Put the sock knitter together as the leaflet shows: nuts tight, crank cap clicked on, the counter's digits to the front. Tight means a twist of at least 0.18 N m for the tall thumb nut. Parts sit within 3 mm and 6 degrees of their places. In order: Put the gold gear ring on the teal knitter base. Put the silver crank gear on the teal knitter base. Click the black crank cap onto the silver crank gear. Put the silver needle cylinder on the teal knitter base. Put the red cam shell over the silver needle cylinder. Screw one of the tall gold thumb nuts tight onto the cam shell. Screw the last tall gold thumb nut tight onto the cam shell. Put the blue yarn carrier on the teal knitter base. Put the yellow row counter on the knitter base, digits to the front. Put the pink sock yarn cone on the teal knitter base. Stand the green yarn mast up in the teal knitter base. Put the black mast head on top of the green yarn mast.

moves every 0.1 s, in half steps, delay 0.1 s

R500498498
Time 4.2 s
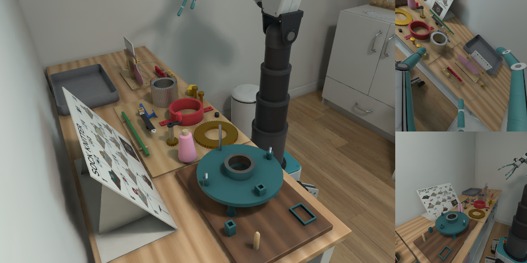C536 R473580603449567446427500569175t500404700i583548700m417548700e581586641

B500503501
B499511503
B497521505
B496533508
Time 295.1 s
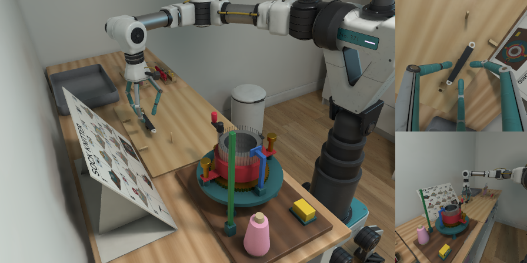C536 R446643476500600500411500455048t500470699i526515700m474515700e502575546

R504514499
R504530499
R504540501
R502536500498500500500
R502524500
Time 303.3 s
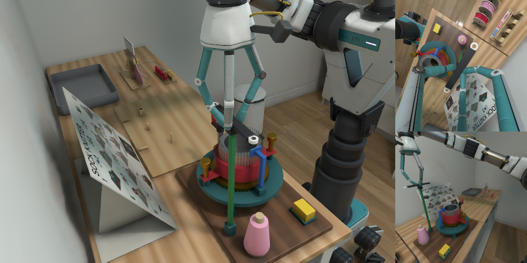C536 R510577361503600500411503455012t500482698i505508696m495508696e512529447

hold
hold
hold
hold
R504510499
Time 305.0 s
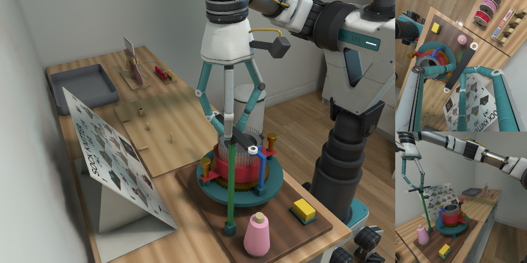C536 R510582361503600500411503455014t500480698i506509697m494509696e510532448

Rt500498500i502501500m498501500
Rt500494500i508503501m492503501
Rt500490501i514505502m486505502
Rt500493501i514504502m486504502
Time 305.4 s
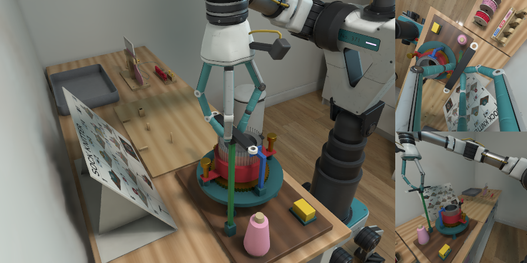C536 R510583361503600500411503455025t500475698i511511697m489511697e510532448

Rt500498501i510502502m490502502
R502494501t500502500
R502480501m498500501
R502460500i501500500m499500500
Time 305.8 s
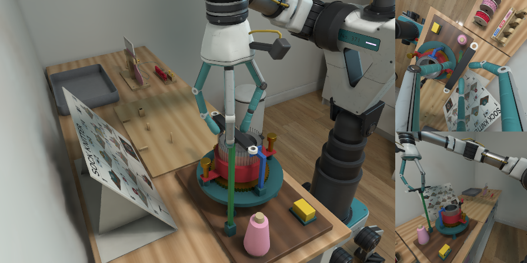C536 R510582361503600500411503455042t500472699i523514699m477514699e510532448

R504442499i501500500m499500500
R505432503499500502500
R515438527492500510500
R524450556484500518500e477454592
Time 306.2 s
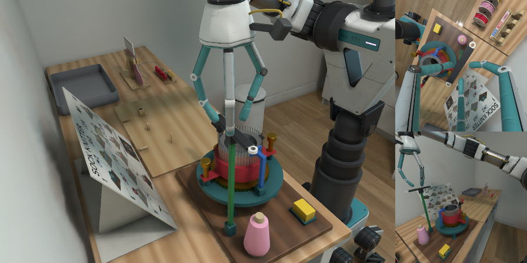C536 R510573362502600500411502455043t500472699i524514700m476514699e513527448

R532466583475500526500e460456635
R535478596472500529500
R540490597471500532500
R539494596471500532500
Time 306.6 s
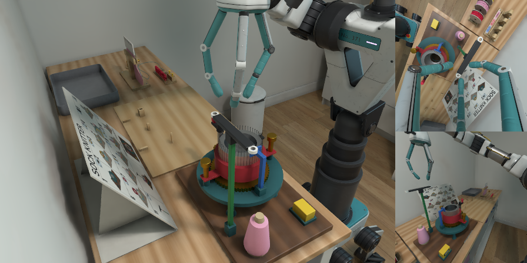C536 R513567374487598486412481456043t500472699i524514700m476514699e506520472

R541492595471500532500
R541492595472500529500
R539494596472500529500
R537496594472500531500e508494621
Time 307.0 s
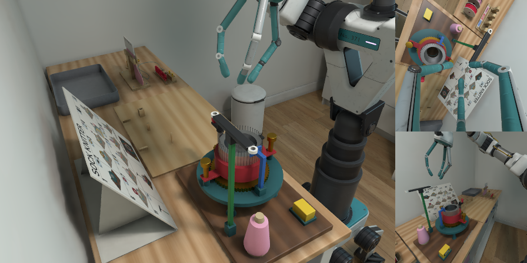C536 R518566390468589468418457462043t500472699i524514700m476514699e505517494

R537496594472500531500e516494618
R535498588474500529500
R529516571479500524500
R520534549485502516500
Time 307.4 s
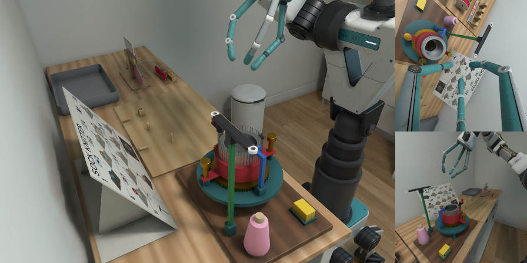C536 R523564405453575454428437471043t500472699i524514700m476514699e508516513

R512540526
R508534508
R506524501
R504514499
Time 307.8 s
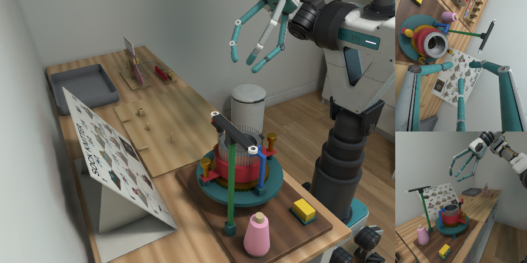C536 R524571410449570451431432475043t500472699i524514700m476514699e507518515

R504506499
R504502499
hold
hold
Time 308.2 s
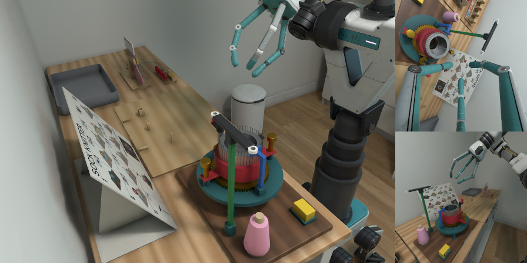C536 R524572410449571451431433475043t500472699i524514700m476514699e507518514

hold
hold
hold
hold
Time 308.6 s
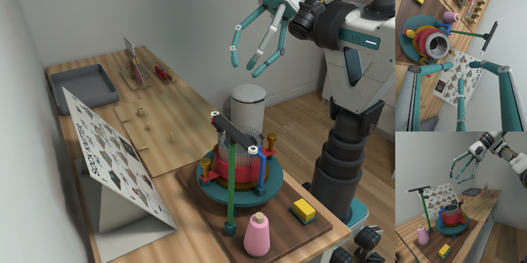C536 R524572410449571451431433475043t500472699i524514700m476514699e507518514

hold
hold
hold
hold
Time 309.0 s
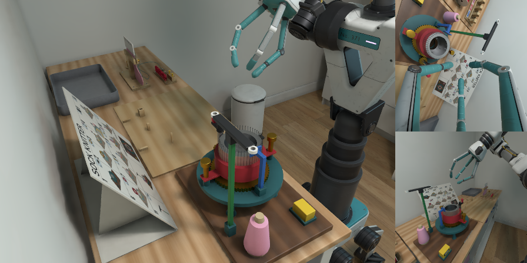C536 R524572410449571451431433475043t500472699i524514700m476514699e507518514

done
